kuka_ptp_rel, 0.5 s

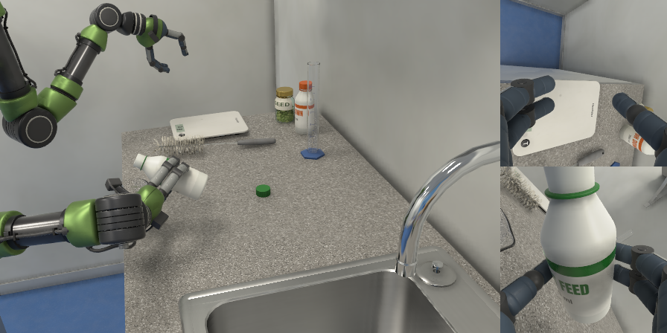R joints 21 -16 117 60 -103 -49, 436 -113 118, 57 82 5, 39 -32 86, 49, tips 0 -34 145, 12 32 146, -12 32 146. L joints 36 0 134 24 -64 148, 504 466 203, 50 28 -82, 85 1 53, 55, tips 0 37 145, 12 -35 146, -12 -35 146. Torso joints 681. Camera 405 -1022 604, 18 87 -47, 97 -23 -5

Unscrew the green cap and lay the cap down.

R: PTP_REL {A1 -0.04, A2 0.23, A3 -0.13, A4 -0.26, A5 -0.36, A6 -0.19}
R: GRIP(33.6)
L: GRIP(55.2)
